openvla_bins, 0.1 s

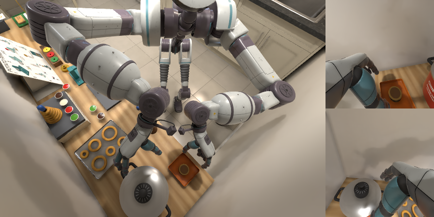R -80 199 578, 16 72 68, -88 41 -22, 119, tips 21 -14 152, 30 130 154, 6 130 155. L 154 240 736, -27 66 70, -77 -58 25, 60, tips 21 -3 153, 22 -113 155, 9 -54 93. Base. Camera 1736, 2 -43 -90

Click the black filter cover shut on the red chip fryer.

done
